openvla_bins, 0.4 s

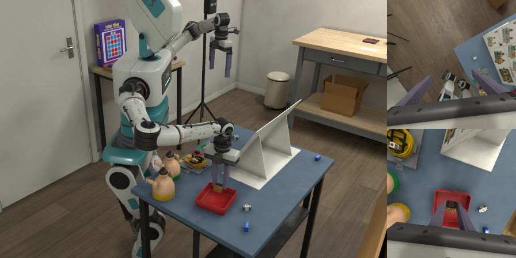R 105 220 1530, -2 88 48, 88 24 -40, 33. L 133 -300 1973, -2 88 47, 53 41 -75, 128. Base. Camera 979, 2 -88 -47

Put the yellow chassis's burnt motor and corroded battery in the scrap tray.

129 130 128 127 127 128 49 128 128 128 128 128 128 255 128 128 128
